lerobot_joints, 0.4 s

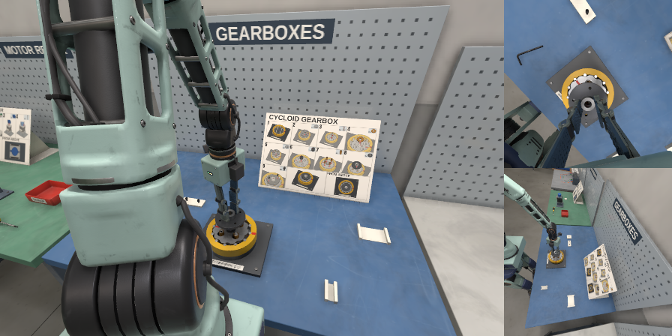R joints -22 18 -13 133 8 30 -65, 367 63 134, 0 0 -100, 93 -36 0, 27. Torso joints 442. Base. Camera -72 -148 584, 80 25 -54, 28 -96 -3
{"j1.pos": -22.3, "j2.pos": 17.6, "j3.pos": -12.8, "j4.pos": 132.9, "j5.pos": 7.5, "j6.pos": 30.4, "j7.pos": -65.5, "grip.pos": 20, "t1.pos": 441.7, "forward.pos": 0.0, "left.pos": 0.0, "turn_left.pos": 0.0}

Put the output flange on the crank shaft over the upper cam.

{"j1.pos": -22.3, "j2.pos": 18.0, "j3.pos": -12.7, "j4.pos": 133.2, "j5.pos": 7.7, "j6.pos": 29.7, "j7.pos": -65.4, "grip.pos": 12, "t1.pos": 441.9, "forward.pos": 0.0, "left.pos": 0.2, "turn_left.pos": 0.0}
